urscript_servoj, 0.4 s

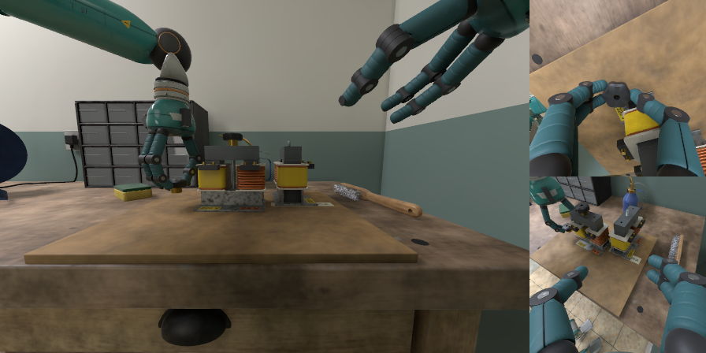R joints 74 33 -12 136 60 -98 116, 449 -6 182, 48 67 -56, 81 -58 0, 85, tips 0 -51 145, 12 50 147, -12 51 147. L joints 143 94 -118 115 -72 78 38, 441 333 67, -1 1 -100, 100 -7 -1, 30, tips 0 25 145, 12 -22 146, -12 -24 146. Torso joints 405. Base. Camera 184 35 115, 92 38 -12, 38 -92 0
servoj([1.2990, 0.5758, -0.2028, 2.3751, 1.0511, -1.7158, 2.0194]) # right
rq_move(84) # right
set_thumb([0.000, -0.051, 0.145]) # right
set_index([0.012, 0.050, 0.147]) # right
set_middle([-0.012, 0.051, 0.147]) # right
servoj([2.4946, 1.6377, -2.0646, 2.0077, -1.2588, 1.3653, 0.6638]) # left
rq_move(194) # left
set_thumb([0.000, 0.025, 0.145]) # left
set_index([0.012, -0.022, 0.146]) # left
set_middle([-0.012, -0.024, 0.146]) # left
set_torso([0.405])
set_base([0.000, 0.000, 0.0000])

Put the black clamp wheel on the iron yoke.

rq_move(83) # right
set_thumb([0.000, -0.052, 0.145]) # right
set_index([0.012, 0.051, 0.147]) # right
set_middle([-0.012, 0.051, 0.146]) # right
servoj([2.5064, 1.6417, -2.0556, 2.0020, -1.2483, 1.3867, 0.6768]) # left
rq_move(223) # left
set_thumb([0.000, 0.001, 0.136]) # left
set_index([0.012, -0.005, 0.140]) # left
set_middle([-0.012, -0.005, 0.140]) # left
set_base([0.000, 0.000, 0.0002])
